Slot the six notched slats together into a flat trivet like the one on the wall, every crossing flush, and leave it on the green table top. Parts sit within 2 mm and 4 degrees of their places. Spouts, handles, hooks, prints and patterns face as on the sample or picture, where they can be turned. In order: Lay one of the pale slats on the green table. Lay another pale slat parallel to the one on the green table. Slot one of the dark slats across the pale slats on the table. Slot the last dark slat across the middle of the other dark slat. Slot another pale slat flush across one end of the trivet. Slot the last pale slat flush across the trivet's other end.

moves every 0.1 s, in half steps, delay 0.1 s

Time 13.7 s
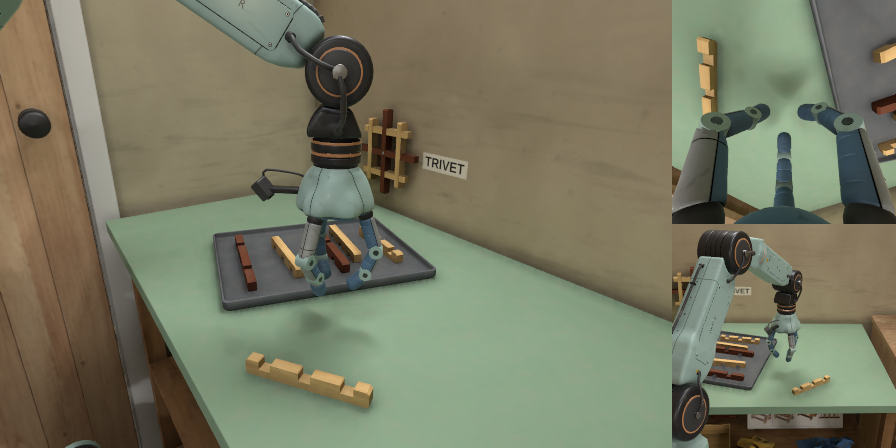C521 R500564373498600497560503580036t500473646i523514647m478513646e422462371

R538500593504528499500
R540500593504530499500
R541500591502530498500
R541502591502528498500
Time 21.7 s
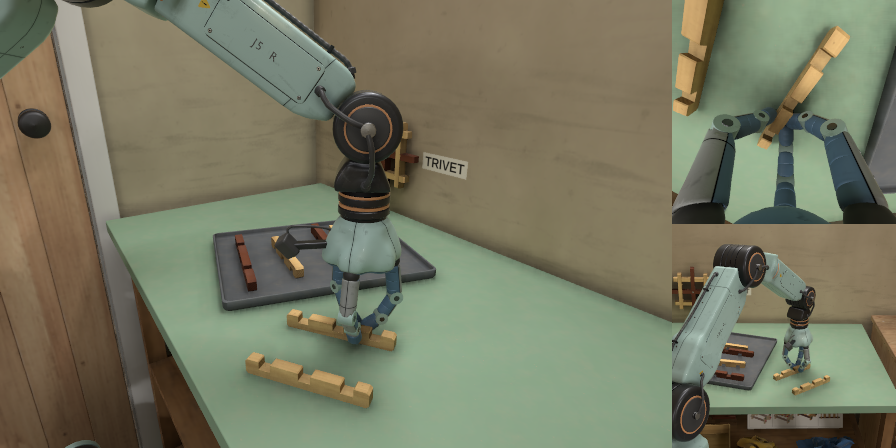C521 R507577363500600498535502593010t500481647i506508644m493507643e432472367

Rt500491499i512505501m489504501
Rt500491499i516506502m485506503
Rt500495500i512504502m489504503
hold
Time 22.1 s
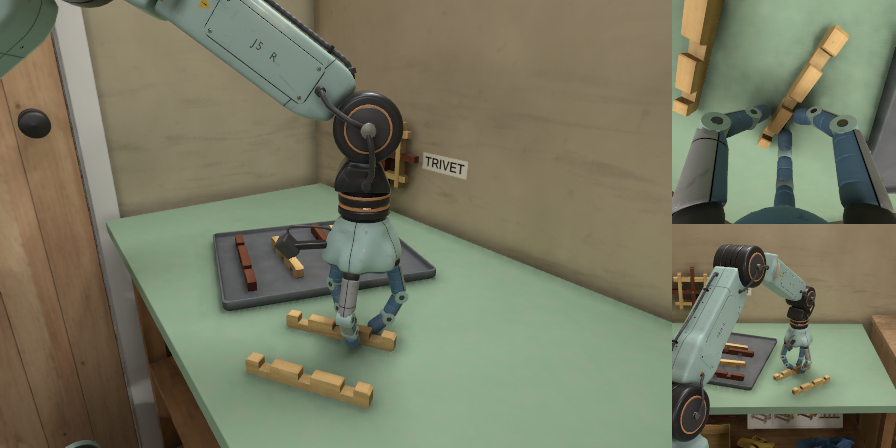C521 R507577363500600498535502593031t500473646i518512645m482512645e432472367

Rt500501500m497501501
Rt500501500i501500501
Ri501500501
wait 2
R500492500
R500482500
R500474500
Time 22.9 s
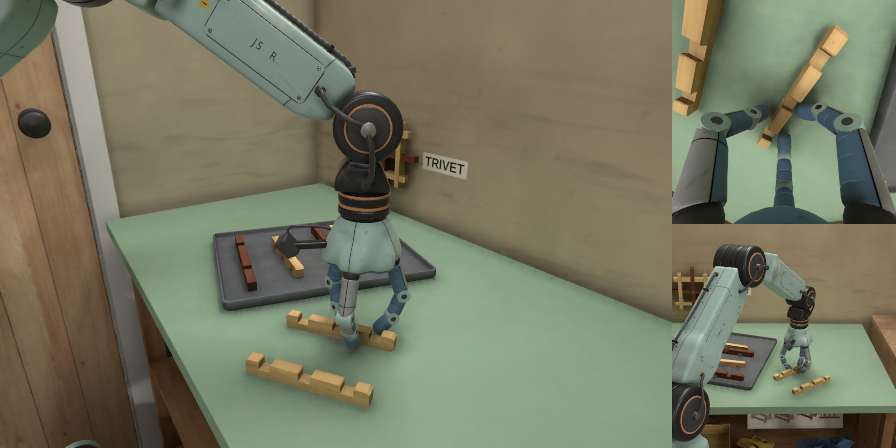C521 R507577363500600498535502593037t500473646i523513647m477513646e432472367

R500468502
R498458512500504500500
R496450528500508500500
R490462555500516500500
